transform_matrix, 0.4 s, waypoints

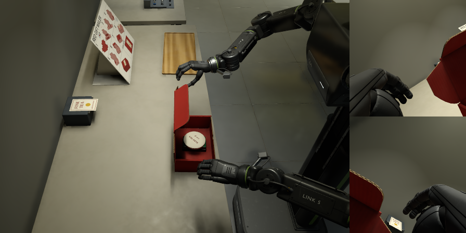R 550 -149 241, 63 27 -73, 76 -4 64, 41, tips 13 13 104, 18 65 106, 4 68 106, -10 67 102, -23 72 92. L 479 254 215, 38 -40 -83, -87 13 -47, 37, tips 13 -14 104, 17 -64 105, 3 -64 105, -10 -64 102, -23 -66 92. Base. Camera 590 774 991, 0 -70 -72, -100 0 1
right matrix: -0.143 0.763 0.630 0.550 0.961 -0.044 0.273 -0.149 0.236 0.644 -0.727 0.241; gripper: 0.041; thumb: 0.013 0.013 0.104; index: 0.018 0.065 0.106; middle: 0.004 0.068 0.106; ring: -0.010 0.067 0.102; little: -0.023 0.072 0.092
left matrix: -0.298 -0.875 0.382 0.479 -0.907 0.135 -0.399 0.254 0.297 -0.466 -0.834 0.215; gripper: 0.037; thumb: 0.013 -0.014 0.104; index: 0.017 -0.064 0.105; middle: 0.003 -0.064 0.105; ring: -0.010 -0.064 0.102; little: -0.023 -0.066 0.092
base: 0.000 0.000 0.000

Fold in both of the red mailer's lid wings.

right matrix: -0.065 0.911 0.408 0.557 0.892 -0.130 0.433 -0.192 0.447 0.392 -0.804 0.244; gripper: 0.021; thumb: 0.013 0.023 0.103; index: 0.018 0.059 0.105; middle: 0.004 0.062 0.105; ring: -0.010 0.064 0.102; little: -0.023 0.065 0.092
left matrix: -0.135 -0.982 0.133 0.557 -0.831 0.039 -0.554 0.215 0.539 -0.186 -0.822 0.238; gripper: 0.033; thumb: 0.012 -0.016 0.104; index: 0.017 -0.063 0.105; middle: 0.003 -0.062 0.105; ring: -0.010 -0.063 0.102; little: -0.023 -0.064 0.092
